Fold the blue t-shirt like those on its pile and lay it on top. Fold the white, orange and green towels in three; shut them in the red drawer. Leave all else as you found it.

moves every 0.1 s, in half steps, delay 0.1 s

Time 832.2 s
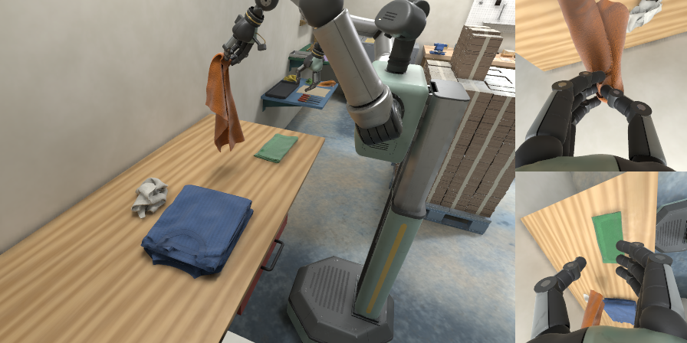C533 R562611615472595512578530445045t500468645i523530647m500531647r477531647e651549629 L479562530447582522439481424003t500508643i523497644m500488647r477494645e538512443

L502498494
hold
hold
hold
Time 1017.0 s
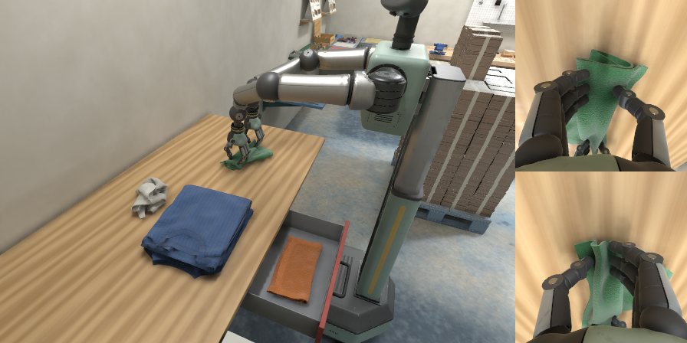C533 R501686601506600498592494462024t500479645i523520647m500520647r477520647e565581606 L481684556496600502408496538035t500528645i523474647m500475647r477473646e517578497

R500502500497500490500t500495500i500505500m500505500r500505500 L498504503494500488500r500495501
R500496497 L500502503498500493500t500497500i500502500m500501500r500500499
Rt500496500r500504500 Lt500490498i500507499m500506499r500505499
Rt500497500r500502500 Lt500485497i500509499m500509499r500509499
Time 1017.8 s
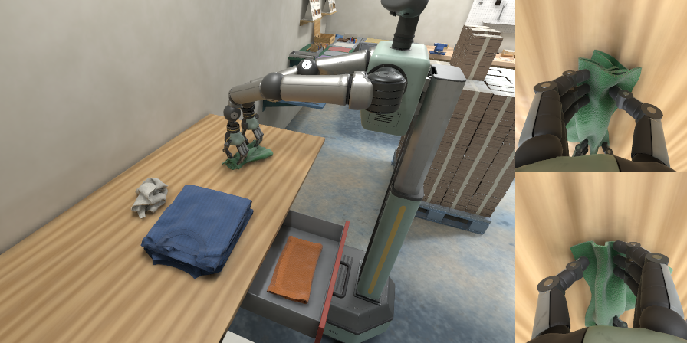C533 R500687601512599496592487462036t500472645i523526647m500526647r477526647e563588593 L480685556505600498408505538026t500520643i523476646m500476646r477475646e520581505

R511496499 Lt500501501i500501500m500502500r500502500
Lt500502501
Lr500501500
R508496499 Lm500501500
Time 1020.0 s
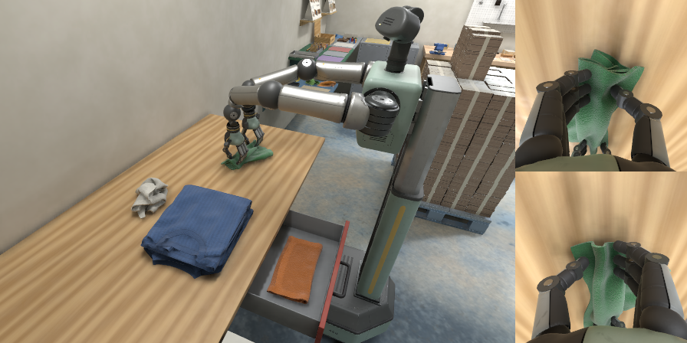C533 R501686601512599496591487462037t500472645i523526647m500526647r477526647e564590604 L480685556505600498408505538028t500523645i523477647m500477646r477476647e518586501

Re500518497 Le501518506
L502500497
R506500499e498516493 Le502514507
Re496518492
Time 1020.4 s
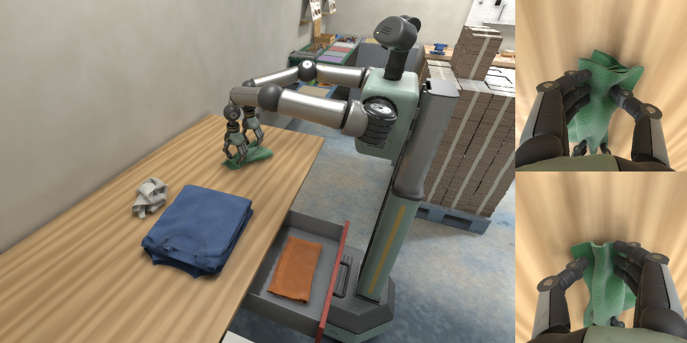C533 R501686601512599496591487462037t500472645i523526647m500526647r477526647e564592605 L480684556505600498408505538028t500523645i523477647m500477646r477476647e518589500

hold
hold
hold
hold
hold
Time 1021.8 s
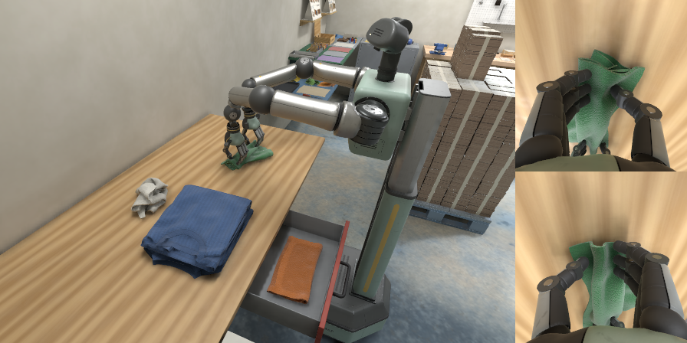C533 R501687601512599496591487462037t500472645i523526647m500526647r477526647e562591617 L481685556505600498408505538028t500523645i523477647m500478646r477477647e510588495

R528500487500498500500 L528500487 B515500500
R527500488 L528500487 B514500500
R524498489 L526500487 B512500500
R522498492 L523500490r500501500 B511500500
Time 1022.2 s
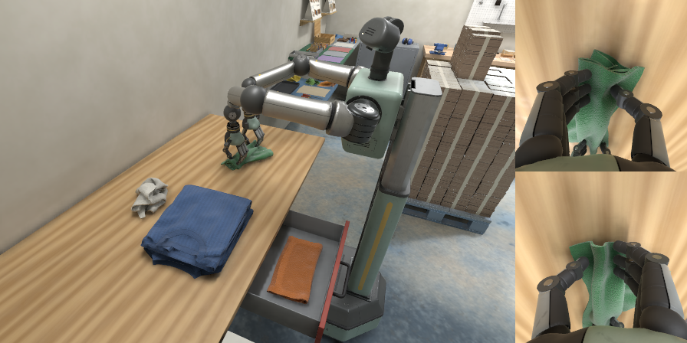C533 R501687601512599496592487462037t500472645i523526647m500526647r477526647e560590625 L480685556505600498408505538028t500523645i523477647m500478646r477476647e503588493

R519498492 L519500492 B509500500
R515498494 L513500493 B507500500
R511498496 L509500495 B504500500
hold
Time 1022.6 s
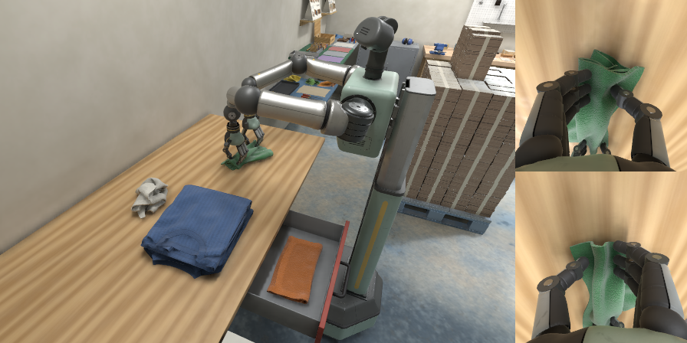C533 R501687601512599496592487462037t500472645i523526647m500526647r477526647e558590630 L480685556505600498408505538028t500523645i523477647m500478646r477476647e498588491

hold
L503498500
R501500498500500497500 L500498500500500497500t500501500i500499500r500499500
R500500500497500495500e488498480 L500500500498500496500m500499500r500499500e505492519
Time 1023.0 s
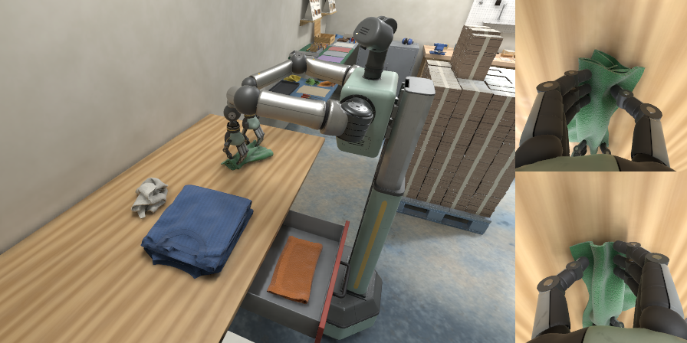C533 R501686601512599496592487462037t500472645i523526647m500526647r477526647e557590630 L480684556505600498408505538028t500523645i523477647m500478646r477477647e498588491

R500500500495500493500e487494477 L500500500498500496500t500505500i500496500m500496500r500496500e505490522
R500498500497500495500t500499500i500501500m500501500e487496477 L499498502498500496500t500502500i500499500m500498500r500499500e505494522
R500500500497500495500e487500477 L499498502498500496500t500505500i500496500m500495500r500496500
R500500500497500495500t500498500i500502500m500502500r500502500e487496474 L500498500497502495500t500503500i500499500m500497501r500498500
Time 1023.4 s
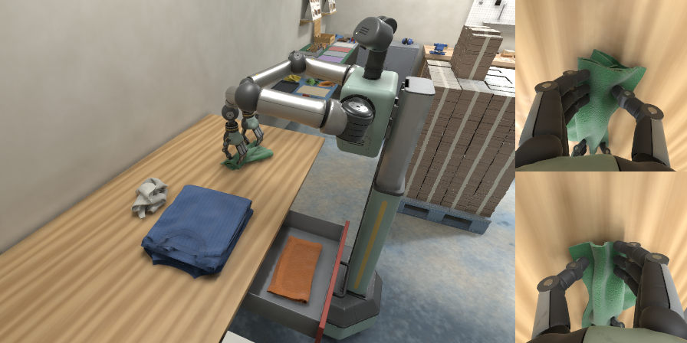C533 R501687601517598493591482463037t500472645i523526647m500526647r477526647e556589627 L480684556509600497408509538033t500526645i523475647m500475646r477475647e499586494

R499498502t500498500e489498478 L500500500498500493500t500507500i500495500m500495501r500494500
R499498502e491498485 L500502500498500493500t500502500i500499500m500499500r500497500e507500526
R499500502502500501500t500496500i500502500m500502500r500503500 L500502500497500495500t500504500i500496500m500496500r500494500
R499500502t500498500r500501500 L502502501497500495500t500501500i500498500m500498500r500496500
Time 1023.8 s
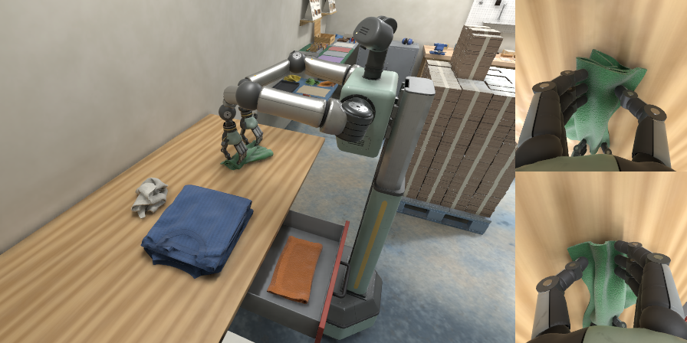C533 R500687602519598492591479463040t500471645i523528647m500528647r477528647e554587624 L479685556514599495409514538041t500531645i523472647m500472647r477471646e500586498

R499498502t500495500i500503500m500503500r500503500 L503504500496500492500t500504500i500495500m500495500r500493500
R496498502t500497500i500501500m500501500r500501500 L501504498496500492500t500501500i500498500m500498500r500496500
R496498502500500503500t500494500i500503500m500503500r500504500 L501502498498500493500t500505500i500495500m500495500r500494500
R496498502t500496500i500502500m500502500r500502500 L500502500498500493500t500503500i500498500m500497500r500499500e509504527
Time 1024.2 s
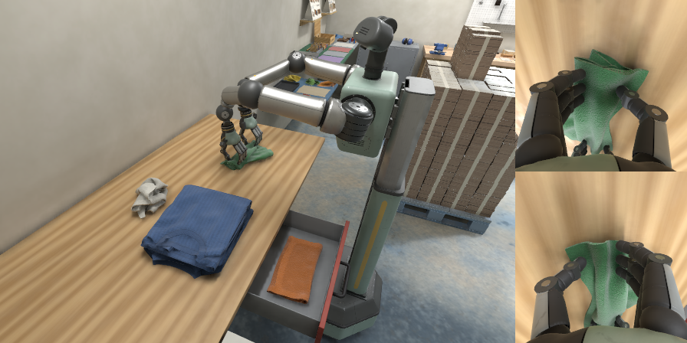C533 R499687602519598492591480463045t500468645i523530647m500530647r477530647e554587623 L479685557519598492409520537047t500533645i523469647m500468647r477466646e501587502

R491498505t500496500i500502500m500502500r500502500 L496500502t500508500i500495500m500494500r500498500e511504532
R483500509502502501500 L489498504t500506500i500499500m500497500r500502500e510504529
R478502508 L486500504t500510500i500496500m500496500r500498500
R480500509500500503500t500501500r500499500 L485500506t500507500i500498500m500499500r500500501
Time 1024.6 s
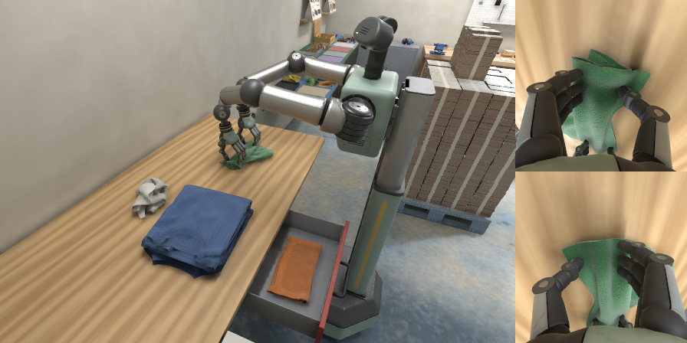C533 R496687604517598493591481462050t500464645i523532647m500532647r477532647e553588621 L478686557522597491410524537055t500536645i523465647m500464647r477464646e502587507

R480500509t500502500i500498500m500498500 L487500507t500510500i500495500m500496500r500496500
R481500511502500501500t500506499i500496499m500496499r500497499 L488500506t500507500i500498500m500498500r500499500
R482500506502500501500t500502500i500499500m500499500r500499500 L488500506t500509500i500495500m500495500r500496500
R482500506t500502500i500498500m500498500r500498500 L486500504i500497500m500498500r500498500
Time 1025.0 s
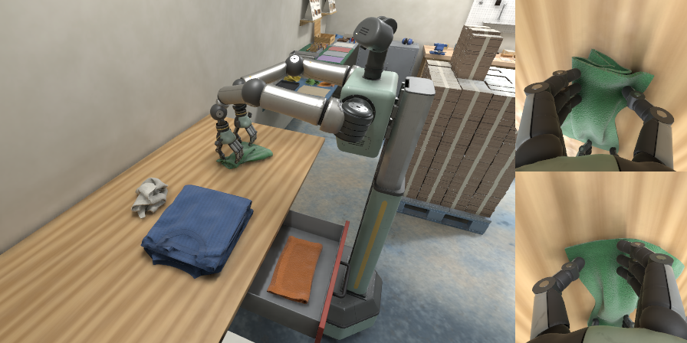C533 R491687606516598493591483462047t500466644i523531647m500531647r477531647e550589616 L474686559522597491410524537064t500543645i523462647m500461647r477461647e504588511

R484500508500500503500t500506500i500497500m500497500r500496500 L486500504t500509500i500494500m500495500r500494500
R485500509t500502501i500498500m500498500r500498500 L486500504t500507500i500497500m500497500r500497500
R485500509502500501500t500502500m500498500 L488500506t500509500i500495500m500494500r500494500
R485500506502500501500t500499501m500500501 L489500504t500511500i500494500m500493500r500493500
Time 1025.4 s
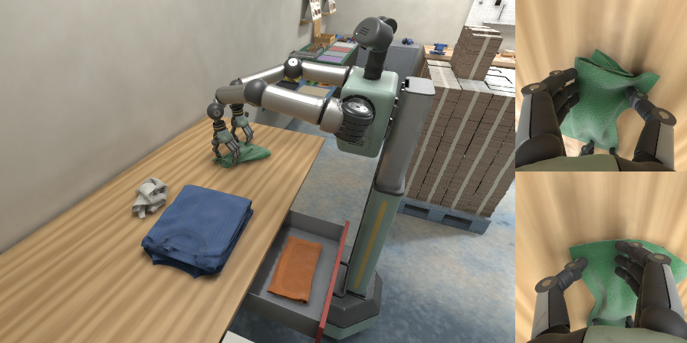C533 R486687608515599494591484462039t500471644i523528646m500528646r477528646e548592612 L471685560522597491410523537073t500548645i523457647m500458647r477458647e506590516

R492500501m500501500 L493502502500500503500
R500498500t500498501m500501500 L500502500r500494500
Lt500506499
Lr500496500
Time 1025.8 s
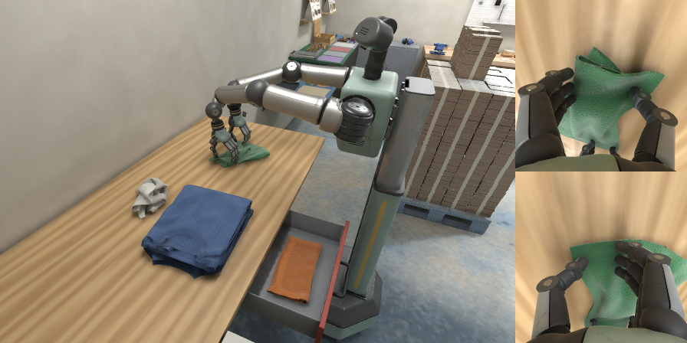C533 R484687609514599494591485462040t500471645i523528646m500529647r477528646e547594607 L468685561520598492410522537085t500554645i523452647m500451647r477452647e507591518

Rt500498500 Lt500503499r500498500
Lr500501500
R504500498 Lt500501500
Lt500499500
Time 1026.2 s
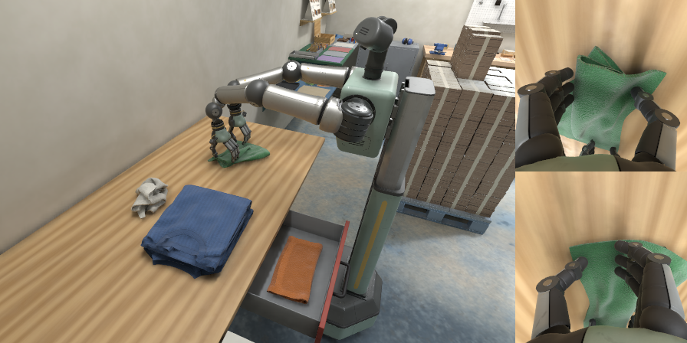C533 R484687609514599494591485462041t500470645i523528646m500529647r477528646e547594607 L468685562520598492410522537087t500556644i523451647m500451647r477449647e507591518

R504500498 Lt500494501i500501500m500502500
Lt500489501i500503500m500504500r500503500
Lt500485501i500505500m500506500r500505500
Rt500499500 Li500505500
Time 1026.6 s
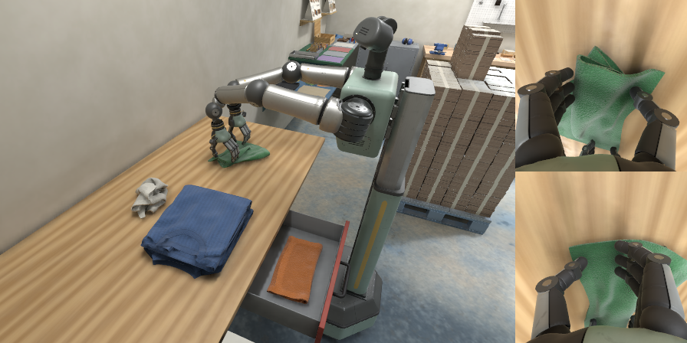C533 R483687609514599494591485462041t500470645i523528646m500529647r477528646e547594606 L468685562520598492410522537083t500553645i523452647m500452647r477451647e507591518

R506500499 Lm500504500
Li500503500r500502500
Lt500499500r500502500
Lt500498500i500504500m500504500r500504500
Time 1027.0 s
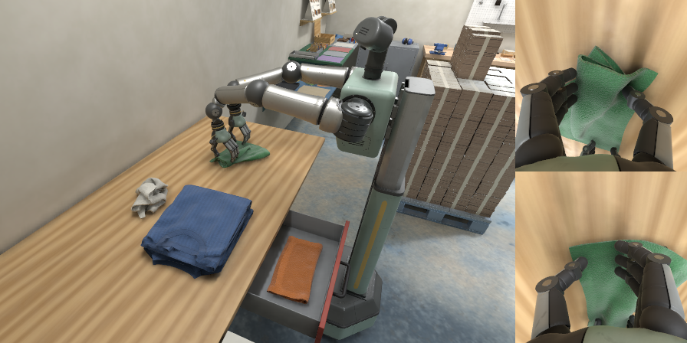C533 R483687609514599494591485462041t500470645i523528646m500529647r477528646e547594606 L468686561521598492410522537067t500542645i523457647m500457647r477455647e507591518

hold
Lt500499500
Li500502500m500502500r500502500
Lr500502500
L505500497r500501500
L508500496502498501500t500504500i500496500m500496500r500497500
L510500497502496504500t500503500i500497500m500497500r500499500
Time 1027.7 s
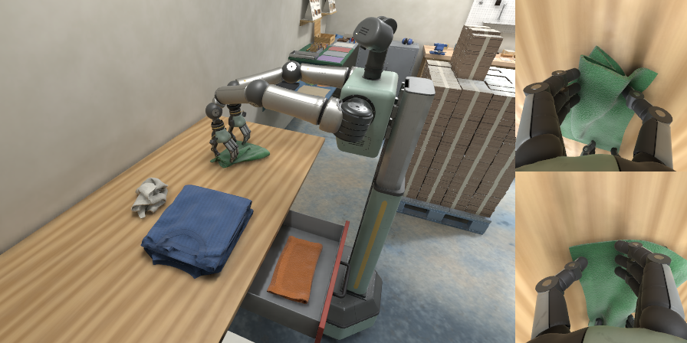C533 R483687609514599494591485462041t500470645i523528646m500529647r477528646e547594606 L469686561520598492410522537062t500541645i523461647m500461647r477459647e507591518

L508502496502496504500t500507500i500493500m500493500r500495500
L510502497502498504500t500503500i500498500m500498500r500499500
L508500499502498504500t500506500i500495500m500495500r500496500
L508502499502496504500i500498500m500498500r500498500
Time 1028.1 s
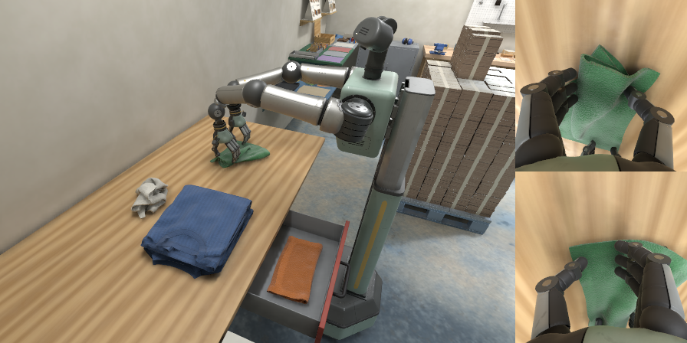C533 R483687609514599494591485462041t500470645i523528646m500529647r477528646e547594606 L470686561517598494408518535071t500545645i523456647m500456647r477456647e505589513

L508502499502496504500t500508500i500495500m500495500r500495500
L508502499502496507500t500506500i500498500m500498500r500498500
L508506499503494510500t500509499i500495500m500495500r500495500
L508508499504494514500t500506499i500497500m500497500r500498500
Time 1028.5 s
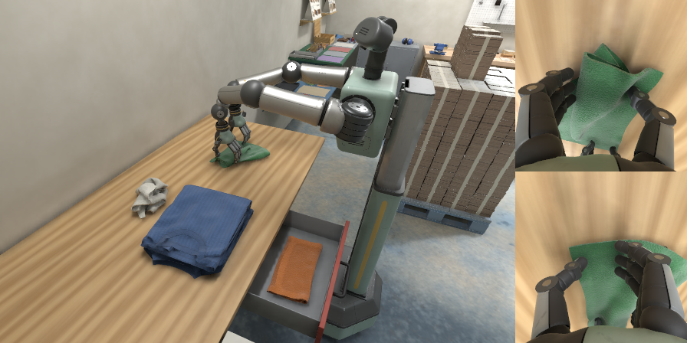C533 R483687609514599494591485462041t500470645i523528646m500529647r477528646e547594606 L471687562512599496406513532080t500550645i523452647m500452647r477452647e503588508

L508510499505494517500t500509499i500494500m500494500r500495500
L507508501504494514500t500505499i500498499m500498499r500498499
L507504501t500508499i500495499m500495499r500494499
L508502499t500504500i500499500m500498500r500496500
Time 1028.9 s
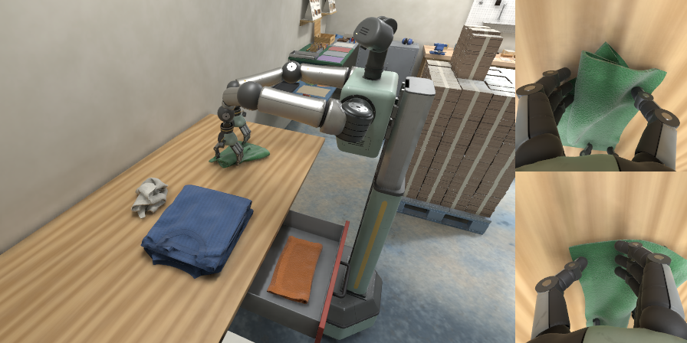C533 R483687609514599494591485462041t500470645i523528646m500529647r477528646e547594606 L472688562502600499404502528091t500557644i523448647m500448647r477449646e500587501

Rt500500501 L508502499t500506499i500495500m500494500r500492500
L510502497t500501500i500499500m500498500r500496500
L508502496t500503500i500497500m500495500r500493500
L508500496t500501500i500499500m500497500
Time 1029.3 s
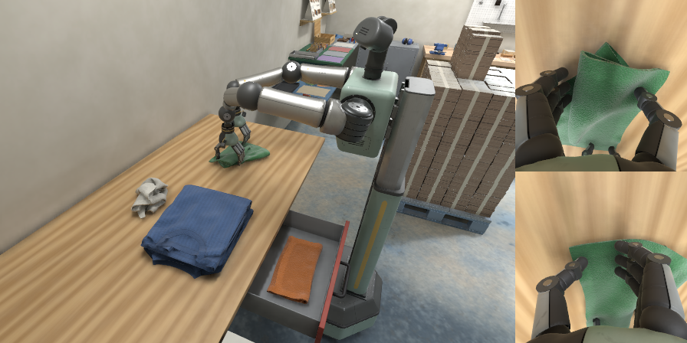C533 R483687609514599494591485462041t500470645i523528646m500529647r477528646e547594606 L473688562503600500404503528098t500561644i523445647m500445646r477445646e500587500

R506500499t500499500 L510500497t500504500i500495500m500493500r500490500
L510502497t500501501i500498500m500496500r500494500
L508502496t500504501i500495500m500493500r500491500
L508500496t500502501i500498500m500497500r500495499
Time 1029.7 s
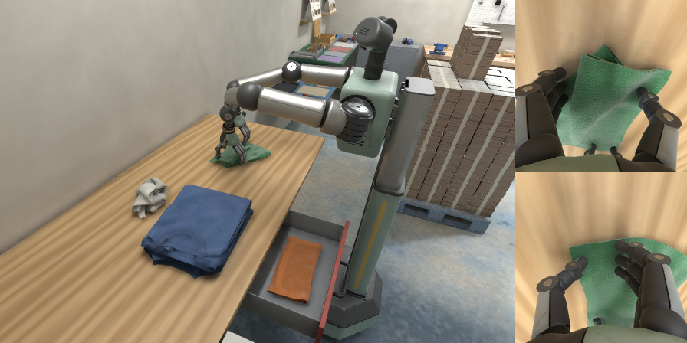C533 R483687609514599494591485462041t500470645i523528646m500529647r477528646e547594606 L474688561503600500404503528107t500564644i523441647m500439647r477439647e500587499

L510500497t500505500i500495500m500494500r500492499
L508502496t500508499i500493499m500492499r500490498
Lt500510499i500490500m500488499r500486498
Lt500506501i500489500m500487498r500485497
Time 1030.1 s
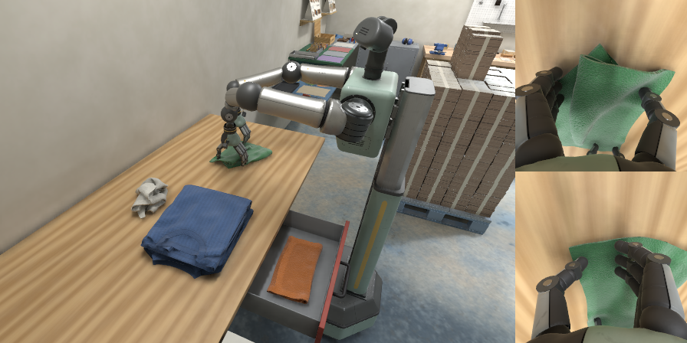C533 R483687609514599494591485462041t500470645i523528646m500529647r477528646e547594606 L475688561502600500404502528122t500570644i523435647m500431646r477431646e500587498

Lm500492499r500489498
Lt500498502i500497500m500501501
L501500498500500500500t500496502m500505502r500500501
L501500498500500500500t500495503r500507503
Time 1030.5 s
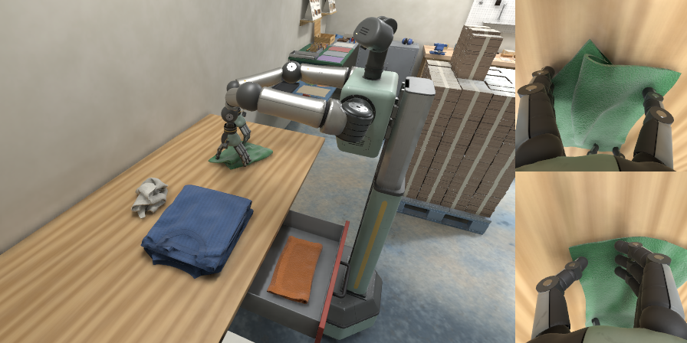C533 R483687609514599494591485462041t500470645i523528646m500529647r477528646e547594606 L475688561502600500404502528126t500575645i523426647m500422645r477417643e500587498

L503500500r500508503
Rt500498500 Lt500495502r500508502
Lt500496502r500506501
Lt500497501m500501500r500505501
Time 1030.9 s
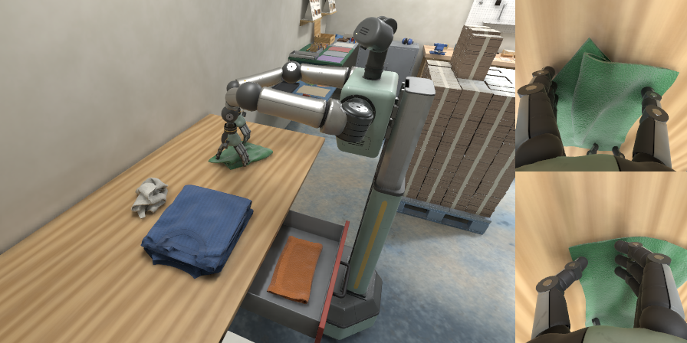C533 R483687609514599494591485462041t500470645i523528646m500529647r477528646e547594606 L475688561501600500404501528126t500573646i523426647m500425647r477424646e499587497

Lr500505501
Rt500499500 L500498500t500499500i500502500m500503500
L497484500498502493500t500498501i500502501m500502501
L492472501497502490500t500493502i500505502m500505502r500505502
L490466503497502490500t500487503i500507502m500507502r500507502
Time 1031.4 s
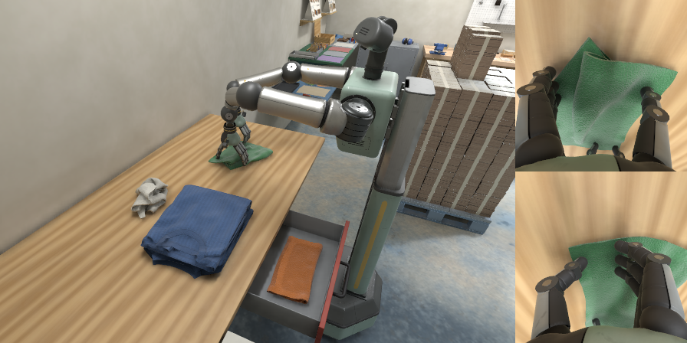C533 R483687609514599494591485462041t500470645i523528646m500529647r477528646e547594606 L475687561503600499404503529126t500572646i523428647m500428647r477428647e500586498

L493468502496502492500t500492502i500505501m500505501r500505502
L493480502498502496500t500506497i500498498m500498498r500499499
L492492501498502499500t500506496i500499498m500499498r500501498
L494498501t500504496i500501498m500501498
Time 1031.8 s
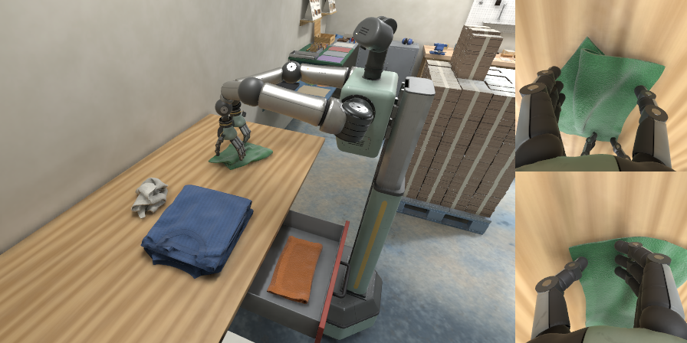C533 R483687609514599494591485462041t500470645i523528646m500529647r477528646e547594606 L473681562509600498405509530114t500564649i523433648m500433648r477433648e501584502

L496500502500502500500t500499498i500503499m500503499r500503499
L494498501t500496499i500504500m500504500r500504500
L494498501500502497500t500496500i500505500m500505500r500505500
L496498502t500496500i500505500m500505500r500505500
